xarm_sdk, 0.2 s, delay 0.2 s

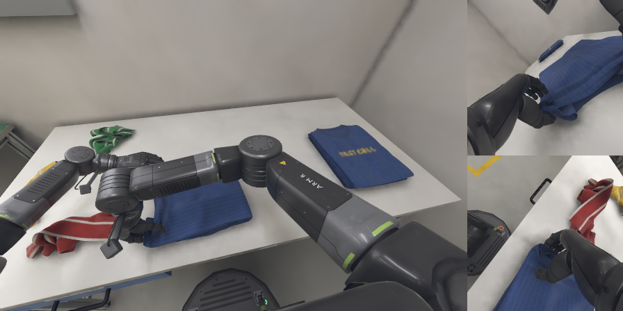R 303 179 838, 0 -45 -89, 0 89 -45, 47, tips 15 16 125, 21 78 125, 4 78 125, -13 79 122, -28 80 109. L 512 186 839, 3 -45 -89, -5 89 -45, 48, tips 15 -15 125, 21 -78 125, 4 -78 126, -12 -78 122, -28 -80 109. Base. Head -12 45. Camera 98 -14 1365, 65 -15 -74, -21 -98 1
right.set_servo_cartesian([302.8, 179.0, 838.5, -153.1, 0.0, -179.9])
right.set_gripper_position(417)
right.move_thumb(15.0, 16.0, 124.7)
right.move_index(21.2, 78.2, 125.0)
right.move_middle(4.0, 78.1, 125.0)
right.move_ring(-12.5, 78.5, 121.8)
right.move_little(-28.0, 80.2, 108.8)
left.set_servo_cartesian([512.1, 185.8, 838.9, -152.9, 0.2, -177.0])
left.set_gripper_position(423)
left.move_thumb(14.9, -15.3, 124.6)
left.move_index(21.2, -77.8, 125.3)
left.move_middle(3.9, -78.3, 125.6)
left.move_ring(-12.2, -78.3, 122.0)
left.move_little(-27.9, -80.1, 109.2)
base.move(0.0, 0.0, 0.0)
head.move(-11.9, 45.0)

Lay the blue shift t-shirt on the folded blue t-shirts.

right.set_servo_cartesian([303.0, 195.6, 846.0, -156.1, -0.1, -179.9])
right.move_thumb(15.0, 16.1, 124.7)
right.move_index(21.2, 78.4, 124.7)
right.move_middle(4.1, 78.4, 124.8)
right.move_ring(-13.0, 78.5, 121.2)
right.move_little(-28.0, 80.3, 108.7)
left.set_servo_cartesian([512.4, 202.3, 845.9, -156.1, -0.1, -177.0])
left.set_gripper_position(422)
left.move_thumb(15.1, -15.1, 124.6)
left.move_index(21.3, -77.7, 125.3)
left.move_middle(4.5, -78.0, 125.1)
left.move_ring(-12.1, -78.4, 122.0)
left.move_little(-27.6, -79.6, 109.4)
